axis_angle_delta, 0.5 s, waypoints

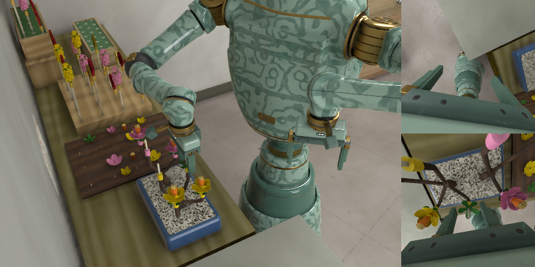R 418 -98 179, -1 1 -100, -43 -90 0, 53. L 294 222 261, 0 0 -100, 41 -91 0, 110. Base. Camera 1011 473 949, -59 -51 -63, -62 79 -6

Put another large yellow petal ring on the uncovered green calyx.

right position: -1.4 -4.6 7.7; rotation: -0.13 -0.24 0.96 1.6; gripper: 6.1
left position: 0.0 0.0 0.0
base: 0.0 0.0 0.0
